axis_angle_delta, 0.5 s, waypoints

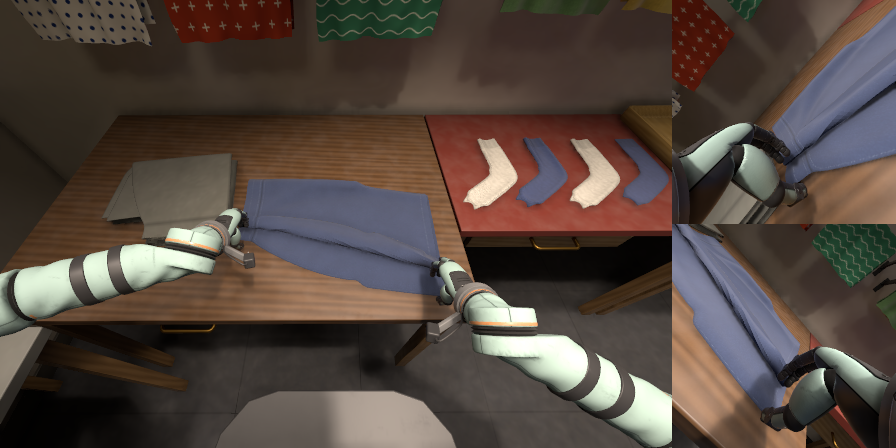R 376 -204 799, 18 -1 -98, 98 1 18, 39, tips 12 14 104, 18 65 105, 3 65 105. L 499 212 800, 21 0 -98, -98 0 -21, 38, tips 13 -14 104, 18 -65 105, 3 -65 105. Base. Head 0 46. Camera 150 0 1332, 58 0 -82, 0 -100 0

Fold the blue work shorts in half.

right position: -1.5 -0.5 1.5; rotation: 0.01 1.00 0.00 13.4; gripper: 4.5; thumb: 0.0 -0.3 0.0; index: 0.0 0.3 0.0; middle: 0.0 0.3 0.0
left position: -1.9 0.0 1.9; rotation: 0.00 1.00 0.01 10.9; gripper: 4.4; thumb: 0.0 0.3 0.0; index: 0.0 -0.2 0.0; middle: 0.0 -0.2 0.0
base: 0.0 0.0 0.0
head: -0.1 -0.1
